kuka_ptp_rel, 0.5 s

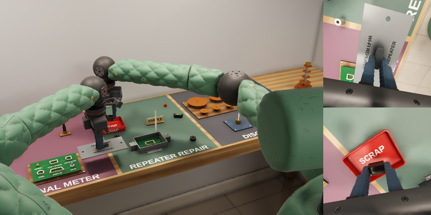R joints 94 23 -93 54 -87 91 -109, 1040 -196 843, -1 0 -100, -65 -76 1, 29. L joints 102 19 -101 84 -79 84 136, 856 -39 866, 0 0 -100, -96 29 0, 11. Torso joints 476. Camera -88 461 1560, 68 -56 -47, -64 -76 -2

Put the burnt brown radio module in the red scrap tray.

R: PTP_REL {A1 -0.75, A2 -0.32, A3 -0.16, A4 -0.55, A5 -0.27, A6 -0.72, A7 -0.23}
R: GRIP(0.0)
L: PTP_REL {A1 -0.03, A2 -0.02, A3 0.00, A4 -0.07, A5 0.01, A6 0.00, A7 -0.05}
L: GRIP(0.0)
